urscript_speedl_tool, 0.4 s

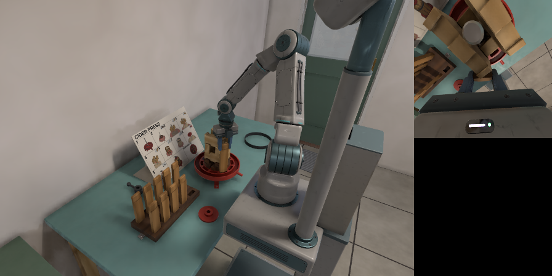R 94 674 1008, 0 100 0, 93 0 36, 40. Base. Camera 894, 1 53 85, 100 -1 0

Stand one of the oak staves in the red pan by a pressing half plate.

speedl(in_tool([-0.001, 0.001, 0.044, 0.00, 0.00, 0.00]), a=5)
rq_move(187)
set_base([0.000, 0.000, 0.000])
